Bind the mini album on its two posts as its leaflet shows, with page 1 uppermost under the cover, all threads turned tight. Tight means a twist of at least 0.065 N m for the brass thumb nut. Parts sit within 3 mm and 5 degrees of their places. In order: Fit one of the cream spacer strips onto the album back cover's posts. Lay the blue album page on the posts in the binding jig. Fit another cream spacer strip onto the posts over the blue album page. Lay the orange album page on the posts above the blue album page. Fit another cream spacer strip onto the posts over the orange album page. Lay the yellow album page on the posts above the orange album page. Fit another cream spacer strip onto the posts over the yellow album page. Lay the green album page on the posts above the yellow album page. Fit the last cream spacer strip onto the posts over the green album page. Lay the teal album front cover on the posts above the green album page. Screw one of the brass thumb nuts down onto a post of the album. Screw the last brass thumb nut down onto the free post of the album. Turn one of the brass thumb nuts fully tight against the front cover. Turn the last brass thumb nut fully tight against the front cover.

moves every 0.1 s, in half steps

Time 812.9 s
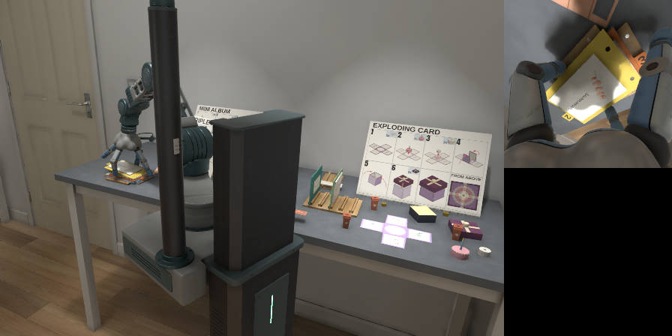C519 R372627604484598507462500407107t500437658i621500641m500563658r379500641e425528553

R500496500i495500504r503500502
R500492500m500495500r504500503
R500488500i496500503r506500504
R500480500500504500500
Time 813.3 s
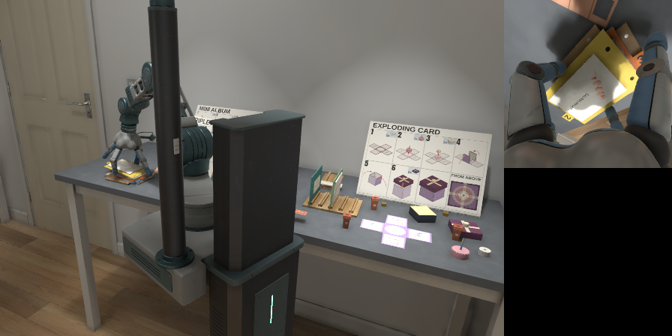C519 R372625604484598507462500407106t500438658i615500646m500563658r385500646e426528552

R500476500497510499500
R502476499496526500500
R504482498492544502500
R508488498487570502500i498500501
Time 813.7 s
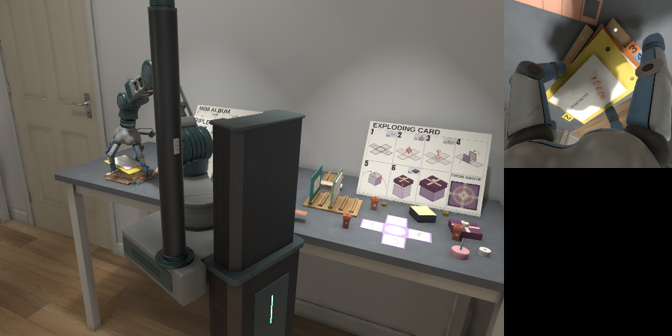C519 R372621604485599507446497416106t500438658i613500647m500563658r388500648e426526551

R510492497485590501500
R510496497484604499500
R509498496484608499500
R510500497484610499500
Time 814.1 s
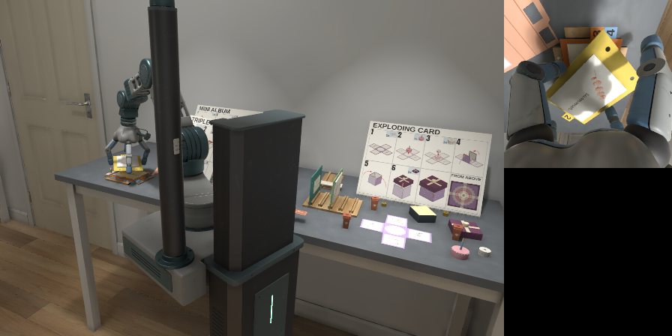C519 R374620603488599505407491465106t500438658i611500648m500563658r389500648e424525549

R512500497486610498500
R510498497488610499500
R509498496490610498500
R510500497490612498500
